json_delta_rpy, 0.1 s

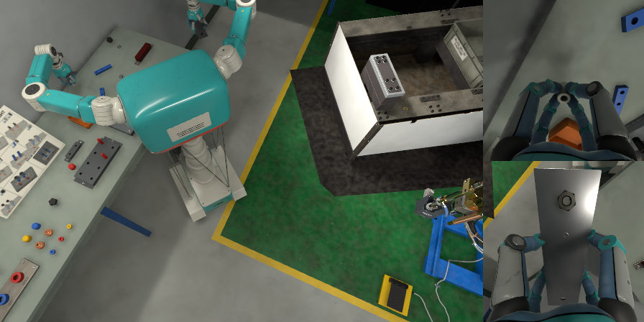R 497 -301 139, -1 0 -100, 72 70 -1, 53, tips 0 -35 122, 34 0 122, 0 32 122, -31 0 122. L 539 438 70, 1 -1 -100, 50 -86 1, 12, tips 0 13 122, 12 0 122, 0 -12 122, -13 0 122. Base. Camera -780 80 1298, 36 -17 -92, -46 -89 -1

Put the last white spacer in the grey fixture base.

{"right": {"grip": 0.30}, "left": {"position": {"x": -17.6, "y": -18.0, "z": 12.2}, "rotation": {"roll": 0.0, "pitch": -0.1, "yaw": 4.5}, "grip": 0.00}}
